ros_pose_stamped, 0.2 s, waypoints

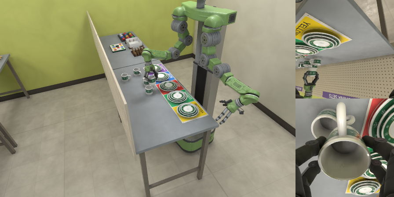R 427 -135 969, -4 18 -98, -100 3 4, 52, tips 19 -34 146, 18 34 146, -18 33 146, -18 -34 146. L 259 541 973, 41 -53 -74, 79 61 0, 126, tips 19 101 127, 18 -102 129, -18 -102 128, -18 102 129. Base. Camera 1136 1214 1919, -34 -71 -61, -87 48 -7
right_pose: {position: {x: 0.4265, y: -0.1348, z: 0.9686}, orientation: {x: -0.692, y: 0.717, z: 0.077, w: 0.048}}
right_gripper: {position: 0.0518}
right_thumb: {thumb_x: 0.0189, thumb_y: -0.0342, thumb_z: 0.1464}
right_index: {index_x: 0.0184, index_y: 0.0336, index_z: 0.1463}
right_middle: {middle_x: -0.0184, middle_y: 0.0334, middle_z: 0.1462}
right_ring: {ring_x: -0.0184, ring_y: -0.0338, ring_z: 0.1464}
left_pose: {position: {x: 0.2588, y: 0.5414, z: 0.9733}, orientation: {x: 0.410, y: 0.839, z: -0.156, w: 0.323}}
left_gripper: {position: 0.1261}
left_thumb: {thumb_x: 0.0185, thumb_y: 0.1012, thumb_z: 0.1270}
left_index: {index_x: 0.0184, index_y: -0.1021, index_z: 0.1286}
left_middle: {middle_x: -0.0184, middle_y: -0.1024, middle_z: 0.1284}
left_ring: {ring_x: -0.0184, ring_y: 0.1021, ring_z: 0.1287}
base: {forward: 0.0000, left: 0.0000, turn_left: 0.000}

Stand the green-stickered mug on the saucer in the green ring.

right_pose: {position: {x: 0.3517, y: -0.0072, z: 0.9611}, orientation: {x: -0.652, y: 0.757, z: 0.036, w: 0.017}}
right_gripper: {position: 0.0371}
right_thumb: {thumb_x: 0.0186, thumb_y: -0.0192, thumb_z: 0.1428}
right_index: {index_x: 0.0194, index_y: 0.0099, index_z: 0.1396}
right_middle: {middle_x: -0.0174, middle_y: 0.0116, middle_z: 0.1404}
right_ring: {ring_x: -0.0174, ring_y: -0.0107, ring_z: 0.1404}
left_pose: {position: {x: 0.2586, y: 0.5409, z: 0.9736}, orientation: {x: 0.410, y: 0.839, z: -0.156, w: 0.323}}
left_thumb: {thumb_x: 0.0185, thumb_y: 0.1014, thumb_z: 0.1268}
left_index: {index_x: 0.0184, index_y: -0.1021, index_z: 0.1279}
left_middle: {middle_x: -0.0184, middle_y: -0.1022, middle_z: 0.1279}
left_ring: {ring_x: -0.0184, ring_y: 0.1027, ring_z: 0.1281}
base: {forward: 0.0000, left: -0.0005, turn_left: 0.000}
